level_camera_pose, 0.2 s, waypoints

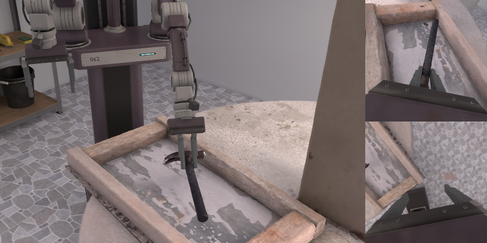R -387 541 1149, 0 100 0, -95 0 -30, 110. L 32 740 1048, 9 82 -56, -99 1 -15, 25. Camera 1560, 1 49 87, 100 -2 0
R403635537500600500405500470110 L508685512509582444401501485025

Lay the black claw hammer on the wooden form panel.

L504694510510582443401500484000
